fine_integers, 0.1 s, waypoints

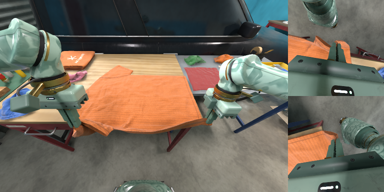R 385 -266 889, -20 0 -98, -98 1 20, 3. L 332 215 970, -29 0 -96, 1 100 0, 4. Base. Head 0 49. Camera 198 0 1250, 66 0 -75, 0 -100 0
38458,-26581,88880,21040,-21277,-2160,328,33178,21531,97038,-79,-28430,42,366,0,0,0,0,8501

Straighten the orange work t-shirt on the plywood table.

39776,-26854,89396,21230,-21275,-1928,486,36381,21515,98129,-70,-29158,53,488,-53,0,0,0,8478
